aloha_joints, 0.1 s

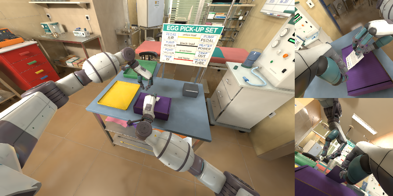R joints 54 15 -71 109 -58 -77 77, 685 128 138, 86 -3 -50, 50 -1 86, 0, tips 22 48 152, 29 64 154, 6 64 154. L joints 85 46 -58 86 97 -75 -48, 762 206 162, -1 2 -100, -17 99 2, 4, tips 21 -46 154, 30 -70 155, 6 -71 154. Torso joints 487. Base. Head 16 44. Camera 191 22 635, 69 20 -70, 28 -96 0
[1.480, 0.796, -1.016, 1.500, 1.689, -1.315, -0.838, 0.03, 0.021, -0.046, 0.154, 0.030, -0.070, 0.155, 0.006, -0.071, 0.154, 0.938, 0.268, -1.238, 1.903, -1.016, -1.348, 1.349, 0.00, 0.022, 0.048, 0.152, 0.029, 0.064, 0.154, 0.006, 0.064, 0.154, 0.487, 0.000, 0.000, 0.000, 0.281, 0.768]

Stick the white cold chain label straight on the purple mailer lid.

[1.469, 0.750, -1.029, 1.524, 1.645, -1.284, -0.780, 0.03, 0.021, -0.045, 0.153, 0.030, -0.070, 0.155, 0.006, -0.071, 0.154, 0.923, 0.270, -1.244, 1.892, -1.035, -1.344, 1.366, 0.00, 0.022, 0.055, 0.150, 0.029, 0.058, 0.152, 0.006, 0.061, 0.152, 0.487, 0.000, 0.000, 0.000, 0.280, 0.768]
